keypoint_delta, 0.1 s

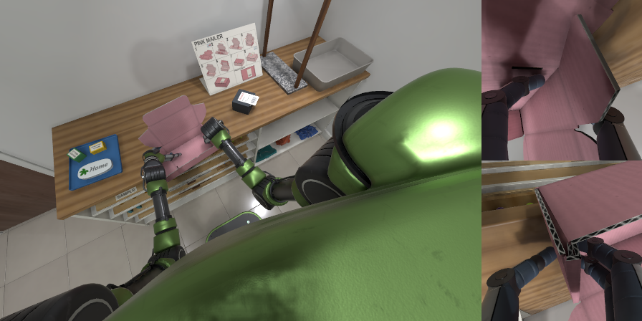R -167 758 496, -47 85 22, -79 -29 -55, 14, tips 0 -14 143, 12 18 144, -12 16 146. L -401 759 427, 8 68 73, -86 -33 39, 42, tips 0 9 148, 12 -29 147, -12 -72 149. Base. Camera 1593, 0 90 43, 100 0 0

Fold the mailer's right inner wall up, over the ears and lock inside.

R502499503485494488507501503t500512496i500495499m500487495 L501509499491498501498504497t500496498i500496499m500493495 B500500500
